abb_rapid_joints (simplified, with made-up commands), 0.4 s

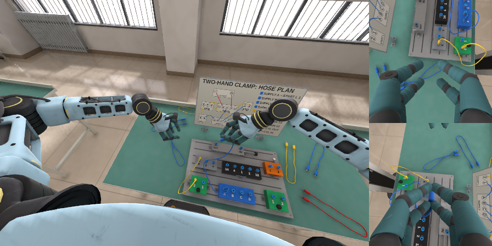R joints 61 59 -70 113 99 -68 41, 420 -115 304, -5 54 -84, 100 10 0, 0, tips 19 -3 132, 19 8 134, -19 7 132, -19 -7 132. L joints 80 60 -101 115 95 -49 54, 422 118 254, 5 -50 -87, -100 -9 0, 22, tips 19 19 132, 19 -20 131, -19 -19 131, -19 19 131. Torso joints 887. Base. Camera 124 13 766, 58 11 -81, 18 -98 0
T_ROB_R: MoveAbsJ [61.0,58.5,-69.8,112.9,98.6,-68.1,41.4], v10, fine, tool0;
T_ROB_R: g_MoveTo 0.0;
T_ROB_R: Set_thumb [18.6,-3.0,132.0];
T_ROB_R: Set_index [18.6,7.8,133.6];
T_ROB_R: Set_middle [-18.6,7.1,131.9];
T_ROB_R: Set_ring [-18.6,-7.1,132.1];
T_ROB_L: MoveAbsJ [80.3,59.6,-100.8,114.7,94.9,-49.1,53.5], v10, fine, tool0;
T_ROB_L: g_MoveTo 22.2;
T_ROB_L: Set_thumb [18.9,18.9,131.5];
T_ROB_L: Set_index [18.6,-19.5,130.8];
T_ROB_L: Set_middle [-18.6,-19.4,131.5];
T_ROB_L: Set_ring [-18.6,19.4,131.4];
Set_torso [886.9];
Set_base [0.0,0.0,0.0];

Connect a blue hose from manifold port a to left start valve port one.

T_ROB_R: Set_thumb [18.6,5.4,127.9];
T_ROB_R: Set_index [18.6,-7.3,126.5];
T_ROB_R: Set_middle [-18.6,-4.2,126.8];
T_ROB_R: Set_ring [-18.6,4.1,127.0];
T_ROB_L: g_MoveTo 22.1;
T_ROB_L: Set_thumb [18.9,19.5,131.0];
T_ROB_L: Set_index [18.6,-19.3,130.8];
T_ROB_L: Set_middle [-18.6,-20.1,131.6];
Set_base [0.1,0.0,0.0];
